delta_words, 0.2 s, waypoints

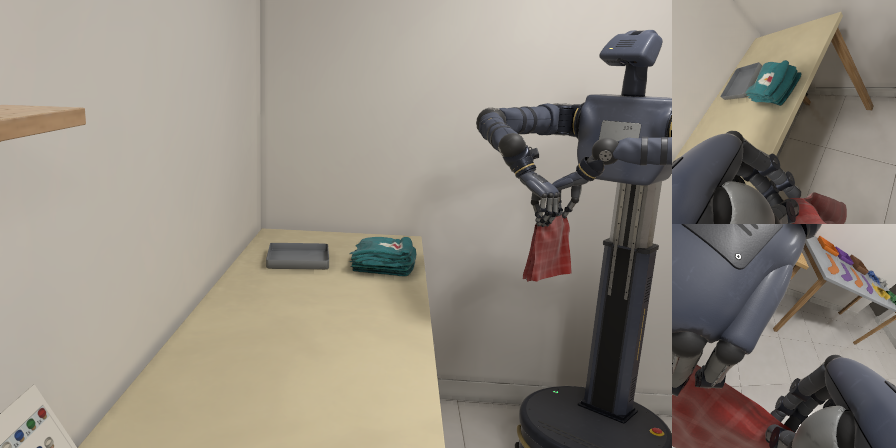R 578 413 1729, 0 100 0, 73 0 -69, 0, tips 18 42 123, 21 57 126, 4 55 125, -12 50 121, -27 52 109. L 667 414 1822, 0 100 -1, 72 0 -69, 0, tips 16 -45 122, 23 -56 126, 4 -54 124, -12 -50 122, -28 -51 110. Base. Camera 726, 1 24 97, 100 -3 0

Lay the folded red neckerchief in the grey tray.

R left 2 down 1 near 2 tipaway 0t500524488i499483492m501493496r500498499l500500500 L left 2 down 1 near 1 tipaway 0t502478489i497516493m500506497r500500500l500500500 B500500493
